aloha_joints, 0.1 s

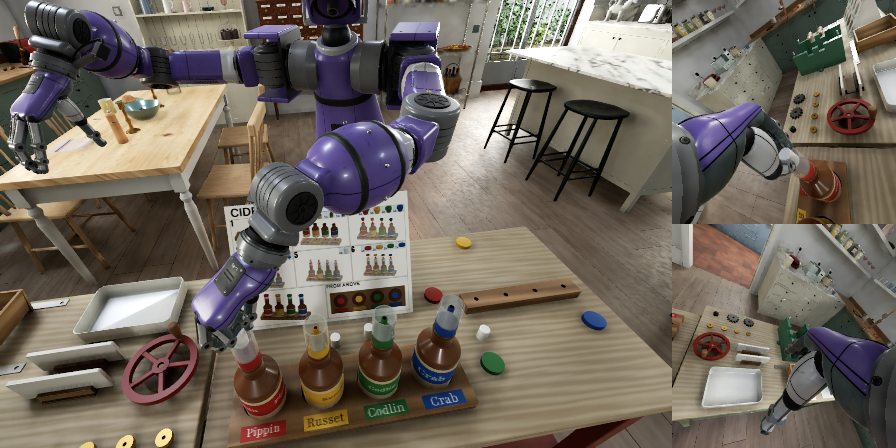R joints 105 73 -63 97 -104 81 -155, 516 -395 409, 0 0 -100, 100 -6 0, 96, tips 15 -12 123, 21 106 124, 4 106 125, -13 107 122. L joints 103 16 -84 51 81 -52 5, 685 35 255, 0 -3 -100, -86 52 -2, 16, tips 15 -30 124, 24 -60 126, 6 -62 125, -10 -43 56. Torso joints 487. Base. Camera 871 262 643, -74 -26 -62, -30 95 -4
[1.797, 0.272, -1.464, 0.886, 1.419, -0.912, 0.085, 0.16, 0.015, -0.030, 0.124, 0.024, -0.060, 0.126, 0.006, -0.062, 0.125, -0.010, -0.043, 0.056, 1.841, 1.273, -1.092, 1.686, -1.819, 1.414, -2.709, 1.00, 0.015, -0.012, 0.123, 0.021, 0.106, 0.124, 0.004, 0.106, 0.125, -0.013, 0.107, 0.122, 0.487, 0.000, 0.000, 0.000]

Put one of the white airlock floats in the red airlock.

[1.796, 0.271, -1.464, 0.886, 1.419, -0.912, 0.085, 0.18, 0.015, -0.029, 0.124, 0.023, -0.061, 0.125, 0.006, -0.062, 0.125, -0.010, -0.043, 0.056, 1.841, 1.272, -1.092, 1.686, -1.819, 1.414, -2.709, 1.00, 0.015, -0.012, 0.123, 0.021, 0.106, 0.124, 0.004, 0.106, 0.125, -0.013, 0.107, 0.122, 0.487, 0.000, 0.000, 0.000]
